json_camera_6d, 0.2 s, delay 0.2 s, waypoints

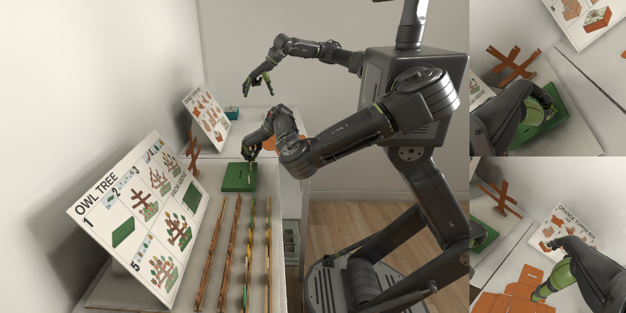R 106 -277 1177, 7 89 44, -99 1 13, 96, tips 15 -12 123, 24 105 124, 6 106 125, -10 40 66, -21 39 60. L 69 6 1093, -1 89 46, 99 7 -12, 0, tips 15 -41 124, 24 -54 125, 6 -53 125, -10 -43 56, -22 -41 51. Base. Camera 554, -7 -89 -44
{"right": {"position": [0.106, -0.277, 1.177], "rotation": [-0.112, 0.449, -0.887, -0.992, 0.008, 0.129], "gripper": 0.096, "thumb": [0.015, -0.012, 0.123], "index": [0.024, 0.105, 0.124], "middle": [0.006, 0.106, 0.125], "ring": [-0.010, 0.040, 0.066], "little": [-0.021, 0.039, 0.060]}, "left": {"position": [0.069, 0.006, 1.093], "rotation": [0.137, -0.453, 0.881, 0.991, 0.067, -0.119], "gripper": 0.000, "thumb": [0.015, -0.041, 0.124], "index": [0.024, -0.054, 0.125], "middle": [0.006, -0.053, 0.125], "ring": [-0.010, -0.043, 0.056], "little": [-0.022, -0.041, 0.051]}, "base": [0.000, 0.000, 0.000]}

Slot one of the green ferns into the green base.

{"right": {"position": [0.106, -0.278, 1.176], "rotation": [-0.113, 0.448, -0.887, -0.991, 0.011, 0.131], "gripper": 0.096, "thumb": [0.015, -0.012, 0.123], "index": [0.023, 0.106, 0.124], "middle": [0.005, 0.106, 0.125], "ring": [-0.010, 0.040, 0.067], "little": [-0.021, 0.039, 0.060]}, "left": {"position": [0.070, 0.012, 1.095], "rotation": [0.140, -0.455, 0.879, 0.990, 0.068, -0.122], "gripper": 0.000, "thumb": [0.017, -0.060, 0.116], "index": [0.022, -0.046, 0.122], "middle": [0.005, -0.044, 0.120], "ring": [-0.010, -0.043, 0.055], "little": [-0.021, -0.041, 0.051]}, "base": [0.000, 0.000, 0.000]}
